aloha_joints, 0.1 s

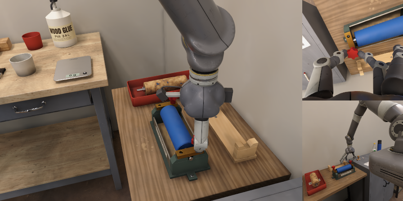R joints 16 47 9 100 -22 39 -75, 610 -88 122, 0 0 -100, 42 91 0, 27, tips 0 -26 176, 30 118 163, 0 25 177, -30 118 163. Torso joints 942. Base. Camera 389 -478 564, 21 79 -58, 95 -30 -7
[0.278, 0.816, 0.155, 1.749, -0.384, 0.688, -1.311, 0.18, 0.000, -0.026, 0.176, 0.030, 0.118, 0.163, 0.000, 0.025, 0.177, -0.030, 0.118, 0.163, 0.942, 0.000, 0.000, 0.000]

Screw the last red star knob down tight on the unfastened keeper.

[0.190, 0.809, 0.043, 1.748, -0.235, 0.682, -0.916, 0.08, 0.000, -0.003, 0.167, 0.030, 0.110, 0.169, 0.000, -0.009, 0.162, -0.030, 0.110, 0.169, 0.942, 0.000, 0.000, 0.000]
